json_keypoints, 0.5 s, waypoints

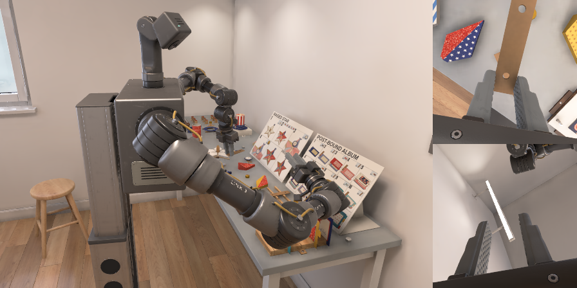R 540 49 289, -25 90 34, -91 -35 24, 32. L 382 445 159, 17 12 -98, 56 -83 -1, 23. Base. Camera 89 -984 731, 15 93 -34, 99 -15 1
{"right": {"points": [570.6, -59.3, 247.6, 563.9, 58.3, 282.5, 516.4, 40.2, 295.2]}, "left": {"points": [361.6, 430.5, 276.0, 393.7, 427.1, 158.4, 369.9, 462.6, 158.7]}, "base": [0.0, 0.0, 0.000]}

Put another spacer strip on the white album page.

{"right": {"points": [571.4, -60.1, 247.2, 564.7, 57.5, 282.2, 517.3, 39.3, 295.0]}, "left": {"points": [402.0, 257.9, 208.7, 428.2, 254.8, 91.3, 423.3, 274.2, 91.3]}}
